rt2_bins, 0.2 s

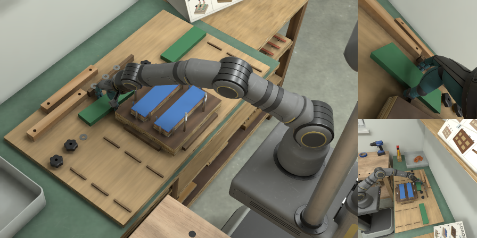R 653 158 31, 0 0 -100, 100 -10 0, 61, tips 13 2 105, 17 76 105, 4 76 105. Base. Camera -124 963 1326, 34 -53 -78, -80 -59 6

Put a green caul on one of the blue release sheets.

0 128 128 128 128 128 128 99 128 130 128 128 125 128 128 125 128 128 128 128
